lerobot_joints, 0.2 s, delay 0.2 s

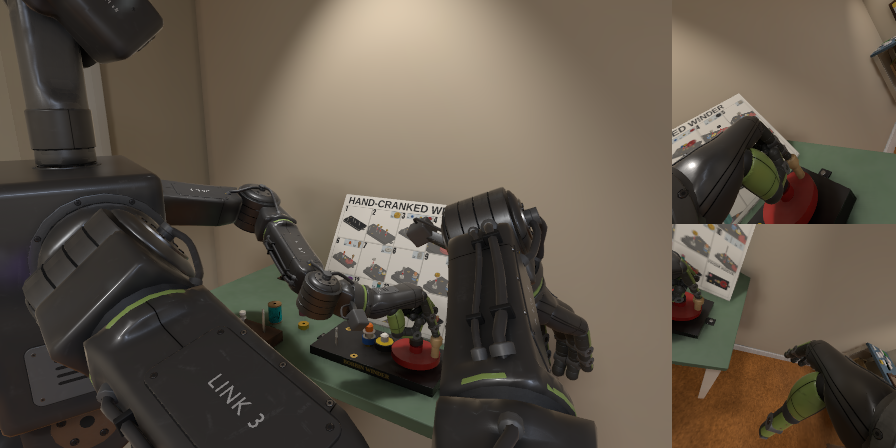R joints 41 76 -29 125 64 -79 42, 431 -332 968, -1 0 -100, 100 1 -1, 96, tips 15 -12 123, 21 106 124, 4 106 125, -13 107 122, -28 104 102. L joints 80 11 -110 102 -2 -74 110, 530 -88 883, 56 -21 -80, -79 16 -59, 0, tips 21 -44 80, 16 -55 126, 6 -43 74, -10 -40 66, -23 -39 60. Torso joints 377. Base. Camera 17 -590 1264, 52 82 -24, 85 -53 -1
{"right_j1.pos": 40.8, "right_j2.pos": 75.5, "right_j3.pos": -28.7, "right_j4.pos": 125.2, "right_j5.pos": 64.0, "right_j6.pos": -79.3, "right_j7.pos": 41.6, "right_grip.pos": 100, "right_thumb_x.pos": 15.0, "right_thumb_y.pos": -12.1, "right_thumb_z.pos": 123.1, "right_index_x.pos": 21.1, "right_index_y.pos": 105.7, "right_index_z.pos": 124.2, "right_middle_x.pos": 4.0, "right_middle_y.pos": 106.4, "right_middle_z.pos": 125.3, "right_ring_x.pos": -12.5, "right_ring_y.pos": 106.7, "right_ring_z.pos": 121.6, "right_little_x.pos": -28.1, "right_little_y.pos": 104.4, "right_little_z.pos": 102.2, "left_j1.pos": 80.1, "left_j2.pos": 11.3, "left_j3.pos": -109.5, "left_j4.pos": 102.1, "left_j5.pos": -2.0, "left_j6.pos": -74.2, "left_j7.pos": 109.8, "left_grip.pos": 0, "left_thumb_x.pos": 21.1, "left_thumb_y.pos": -44.1, "left_thumb_z.pos": 80.2, "left_index_x.pos": 16.2, "left_index_y.pos": -54.6, "left_index_z.pos": 126.5, "left_middle_x.pos": 5.9, "left_middle_y.pos": -43.5, "left_middle_z.pos": 74.2, "left_ring_x.pos": -10.0, "left_ring_y.pos": -40.1, "left_ring_z.pos": 66.4, "left_little_x.pos": -22.5, "left_little_y.pos": -39.2, "left_little_z.pos": 60.1, "t1.pos": 377.3, "forward.pos": 0.0, "left.pos": 0.0, "turn_left.pos": 0.0}

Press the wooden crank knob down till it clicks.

{"right_j1.pos": 40.8, "right_j2.pos": 75.6, "right_j3.pos": -28.6, "right_j4.pos": 125.4, "right_j5.pos": 64.0, "right_j6.pos": -79.3, "right_j7.pos": 41.8, "right_grip.pos": 100, "right_thumb_x.pos": 14.9, "right_thumb_y.pos": -12.0, "right_thumb_z.pos": 123.1, "right_index_x.pos": 21.1, "right_index_y.pos": 105.6, "right_index_z.pos": 124.3, "right_middle_x.pos": 3.9, "right_middle_y.pos": 106.3, "right_middle_z.pos": 125.3, "right_ring_x.pos": -12.6, "right_ring_y.pos": 106.7, "right_ring_z.pos": 121.6, "right_little_x.pos": -28.2, "right_little_y.pos": 104.3, "right_little_z.pos": 102.2, "left_j1.pos": 82.8, "left_j2.pos": 12.0, "left_j3.pos": -107.1, "left_j4.pos": 103.7, "left_j5.pos": 2.9, "left_j6.pos": -74.1, "left_j7.pos": 106.7, "left_grip.pos": 0, "left_thumb_x.pos": 21.4, "left_thumb_y.pos": -44.3, "left_thumb_z.pos": 80.0, "left_index_x.pos": 19.5, "left_index_y.pos": -36.7, "left_index_z.pos": 119.6, "left_middle_x.pos": 5.9, "left_middle_y.pos": -43.5, "left_middle_z.pos": 74.1, "left_ring_x.pos": -10.0, "left_ring_y.pos": -40.2, "left_ring_z.pos": 66.3, "left_little_x.pos": -22.3, "left_little_y.pos": -38.7, "left_little_z.pos": 60.6, "t1.pos": 377.5, "forward.pos": 0.2, "left.pos": -0.2, "turn_left.pos": 0.0}
